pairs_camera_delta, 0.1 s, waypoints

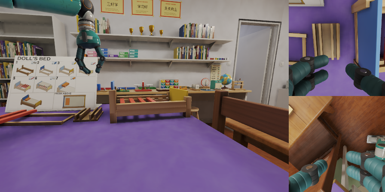R 401 -19 -27, 5 97 22, -56 21 -80, 25, tips 0 -22 145, 12 21 146, -12 21 147. L -216 -110 497, 7 99 16, 99 -8 6, 23, tips 0 21 146, 12 -19 146, -12 -19 147. Base. Head 34 9. Camera 948, 0 -99 -15

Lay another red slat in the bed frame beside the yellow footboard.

R: position x=+0 y=+0 z=+0 rotation rx=+0.5 ry=+0.1 rz=+0.0 grip=-1 thumb thumb_x=+0 thumb_y=+0 thumb_z=+0 index index_x=+0 index_y=+0 index_z=+0 middle middle_x=+0 middle_y=+0 middle_z=+0 | L: position x=-90 y=+11 z=-8 rotation rx=+0.0 ry=+0.7 rz=-1.4 grip=-1 thumb thumb_x=+0 thumb_y=+0 thumb_z=+0 index index_x=+0 index_y=+0 index_z=+0 middle middle_x=+0 middle_y=+0 middle_z=+0 | base forward=+0 left=+0 turn_left=+0.0 | head pan=-0.7 tilt=+0.5
